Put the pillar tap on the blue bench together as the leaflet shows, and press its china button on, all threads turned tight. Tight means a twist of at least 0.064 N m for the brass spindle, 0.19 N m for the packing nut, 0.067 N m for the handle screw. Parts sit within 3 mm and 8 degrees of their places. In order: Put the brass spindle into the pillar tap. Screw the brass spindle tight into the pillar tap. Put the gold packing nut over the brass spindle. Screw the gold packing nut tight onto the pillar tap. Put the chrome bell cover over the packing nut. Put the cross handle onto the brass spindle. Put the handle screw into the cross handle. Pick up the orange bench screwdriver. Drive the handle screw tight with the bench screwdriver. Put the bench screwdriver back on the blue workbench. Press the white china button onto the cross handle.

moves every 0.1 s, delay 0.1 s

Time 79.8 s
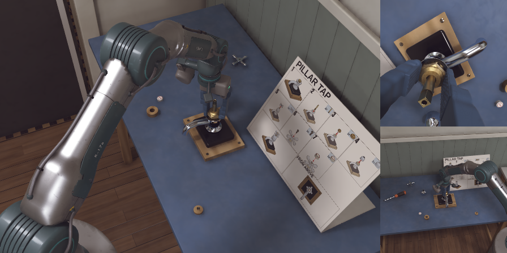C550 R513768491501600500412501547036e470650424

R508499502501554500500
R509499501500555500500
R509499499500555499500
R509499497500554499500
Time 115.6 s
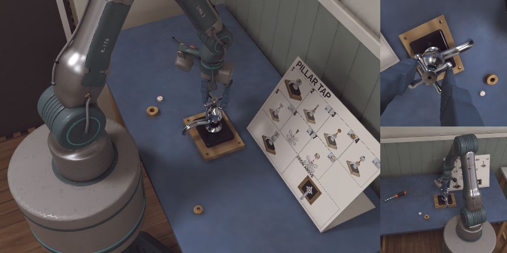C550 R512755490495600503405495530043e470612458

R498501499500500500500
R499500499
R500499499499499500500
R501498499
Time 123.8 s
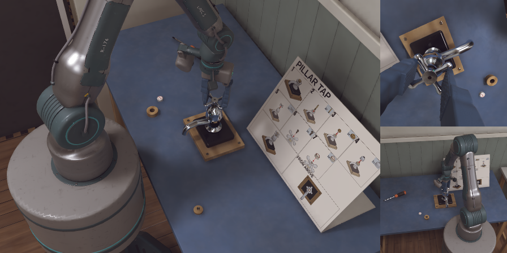C550 R512755490495600502405495529043e471613459

hold
R496500495
R495501494
R494501494
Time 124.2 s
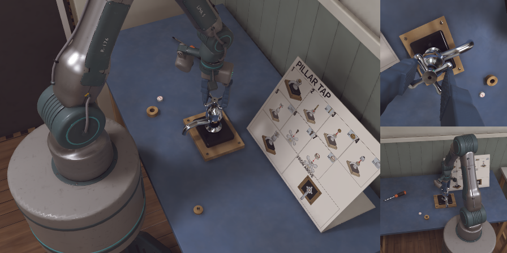C550 R512755490495600502404495529043e470613458

R494500495500500501500
R495498496500499501500
R497497498499498501500
R498498499499498501500
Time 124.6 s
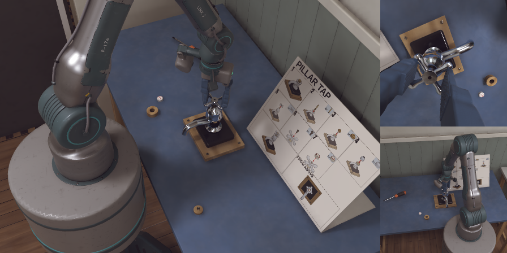C550 R512755490495600502404495527043e470612458

R498500499500498500500
R498502499500499500500
R498502499
R498502499
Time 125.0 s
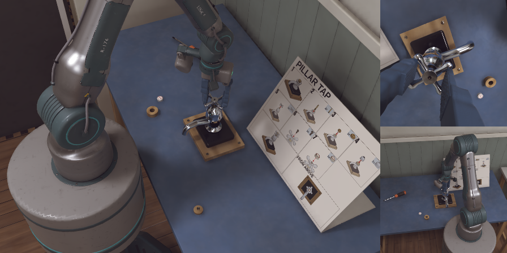C550 R512755490495600502403495525043e470613459

hold
R499501499
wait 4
R497501499
R497501500
R496501501
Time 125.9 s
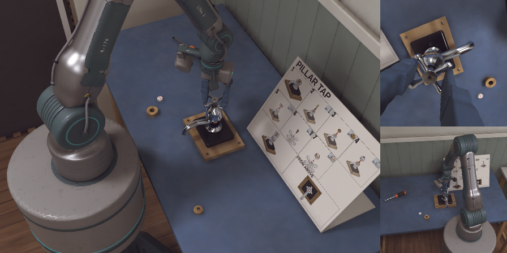C550 R512755490495600502403495525043e471613459

R495500501
hold
R495501501
hold
hold
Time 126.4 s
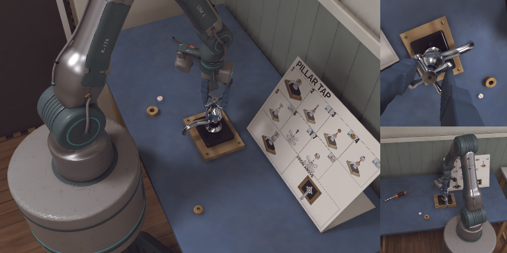C550 R512755490495600502404495526043e470613459

R496501501500502501500
R496501502500504501500
R496501502500504501500
R497501501500504500500
hold
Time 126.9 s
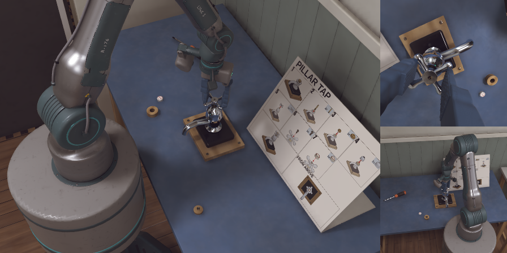C550 R512755490495600502405495530043e470613459

hold
R499499500500500500500
hold
hold
hold
R499499499
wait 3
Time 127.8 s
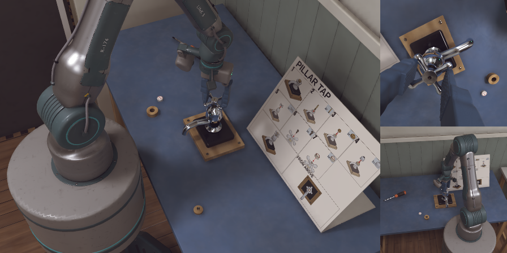C550 R512755491496600502405495532043e470613459

R499499500500500500513
hold
hold
hold
hold
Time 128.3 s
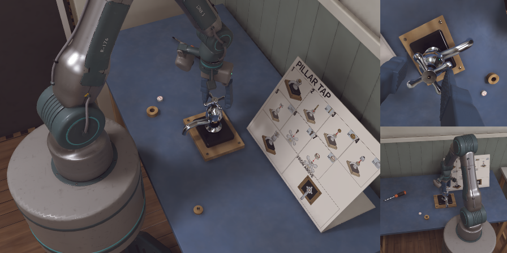C550 R512755491496600502405495532056e470613459

R498500499
R495500500500500501500
R495498501
R497494500
R499487498500501501500
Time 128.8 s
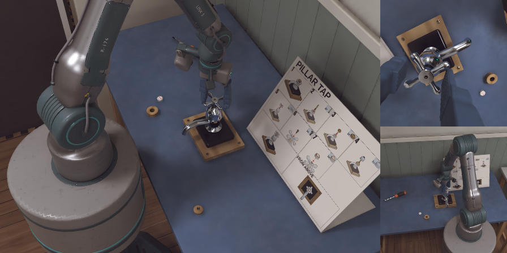C550 R511755491495600502405494532056e470613459

R499480496500504502500
R497481486499510505500
R495488473497518509500
R494498460496527514500
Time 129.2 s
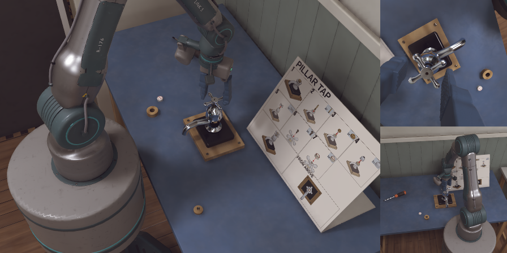C550 R510749489491600502408491539056e467610455

R493505453496535518500
R492510452496539521500
R492512454497541523500
R493513458498542524500
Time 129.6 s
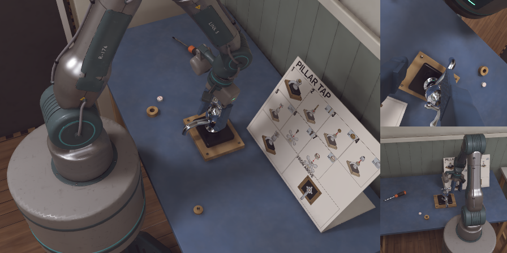C550 R507750470468594507443474578056e476612447

R494514461499541524500
R494516463501540524500
R494517464502541523500
R495517465504541523500
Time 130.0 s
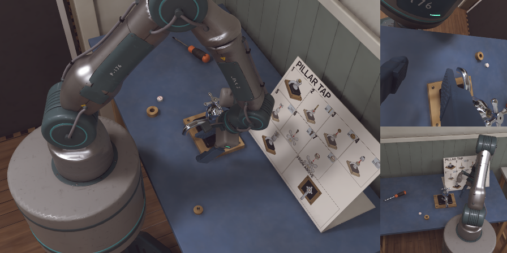C550 R504757453448578535511465593056e494623429

R497519466506540523500
R498523466508539523500
R499526465510539523500
R499529467511537521500
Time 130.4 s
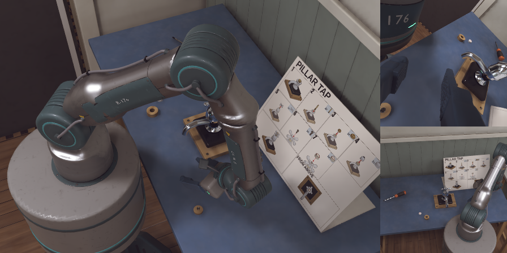C550 R503766437458555573573473563056e504640400

R500532471510533517500
R500530480508525512500
R500524489506517508500
R500517495504510505500
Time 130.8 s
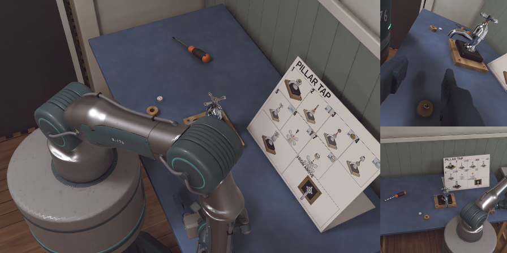C550 R503779424488533594598490516056e502665370

R499510499502505502500
R500504500500502501500
hold
hold
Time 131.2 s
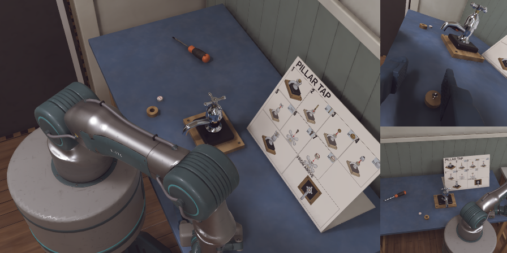C550 R504785423496528596600495505056e501673365

hold
hold
R498499501
R498500502
hold
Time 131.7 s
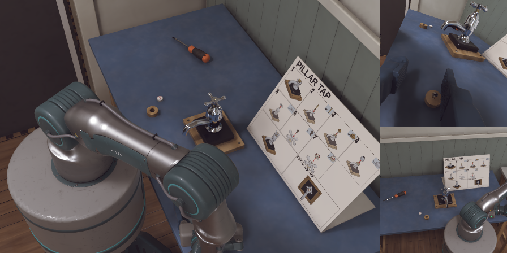C550 R504785423496528596600495505056e501672365

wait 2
R499500501500500500460
R499502500500500500460
R499504499500500499460
R499504499500500499460
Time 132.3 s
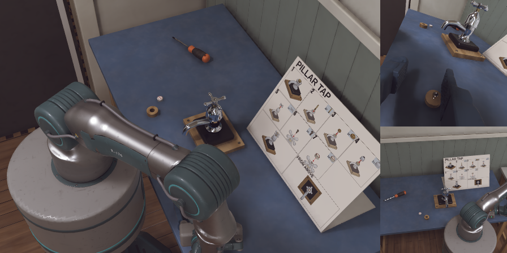C550 R504786423496528596600495505054e502673365

R499504499
R499504500
R498504500
R498504500
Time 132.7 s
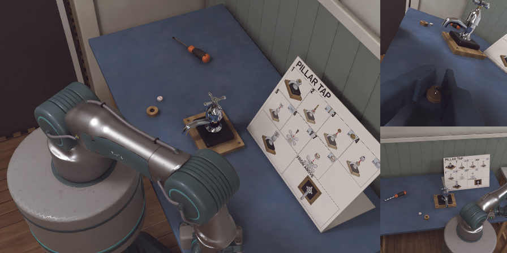C550 R504788423496528596600494505014e502676364

R498504500
R499499501
hold
R498499501
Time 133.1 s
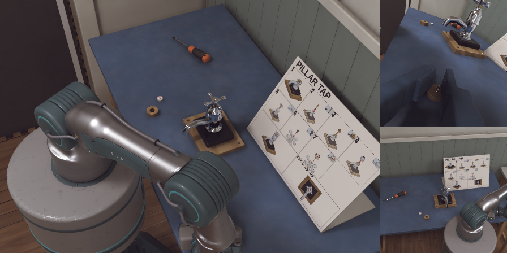C550 R504789422496528596600494505014e502677364

hold
hold
R499499500
hold
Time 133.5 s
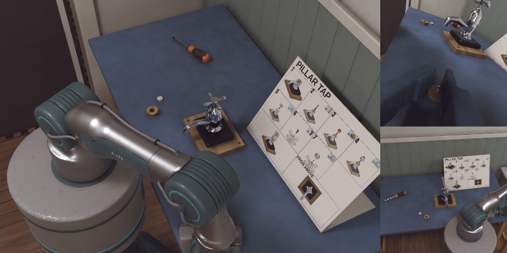C550 R503789423496528596600494505014e502676364

R499499500500500500492
hold
hold
hold
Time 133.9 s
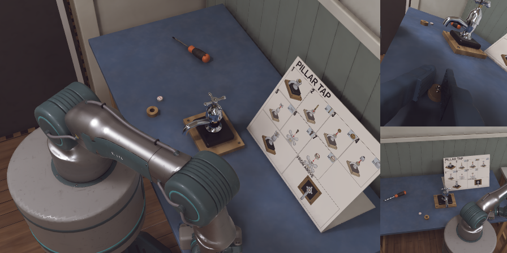C550 R503789423496528596600494506012e502676364

hold
hold
R499498501
R499495501
R498490501
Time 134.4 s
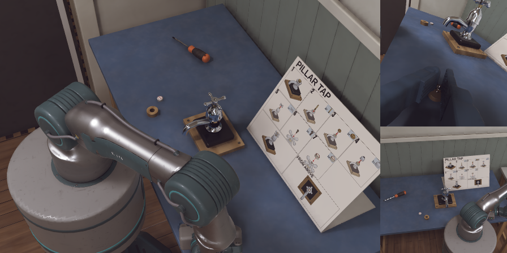C550 R503789423496528596600494505008e502676364

R499482502
R499474504500498501500
R500467512499496501500
R502463522499495501500
